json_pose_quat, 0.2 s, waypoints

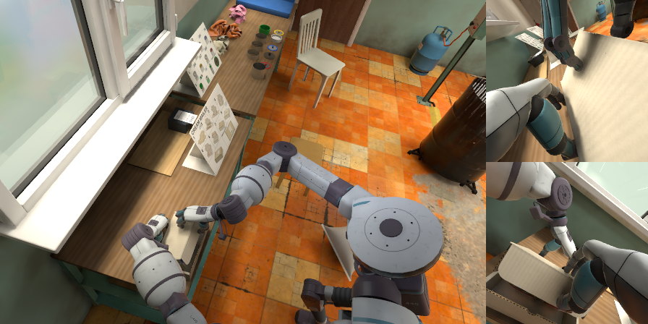R 784 -28 157, 17 -1 -98, 98 2 17, 55, tips 21 19 153, 29 93 154, 6 95 154. L 907 9 59, -1 -2 -100, -10 99 -2, 89, tips 22 -3 153, 30 -112 155, 6 -113 154. Base. Camera 565 532 1328, 7 -64 -77, -95 -27 13
{"right": {"position": [0.784, -0.028, 0.157], "rotation": [0.065, 0.699, 0.710, 0.059], "gripper": 0.055, "thumb": [0.021, 0.019, 0.153], "index": [0.029, 0.093, 0.154], "middle": [0.006, 0.095, 0.154]}, "left": {"position": [0.907, 0.009, 0.059], "rotation": [0.004, 0.050, -0.999, 0.009], "gripper": 0.089, "thumb": [0.022, -0.003, 0.153], "index": [0.030, -0.112, 0.155], "middle": [0.006, -0.113, 0.154]}, "base": [0.000, 0.000, 0.000]}

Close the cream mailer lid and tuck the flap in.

{"right": {"position": [0.785, -0.028, 0.156], "rotation": [0.068, 0.698, 0.710, 0.062], "gripper": 0.039, "thumb": [0.022, 0.024, 0.153], "index": [0.029, 0.089, 0.154], "middle": [0.006, 0.093, 0.154]}, "left": {"position": [0.907, 0.010, 0.059], "gripper": 0.090, "thumb": [0.022, -0.002, 0.153], "index": [0.029, -0.113, 0.155]}}
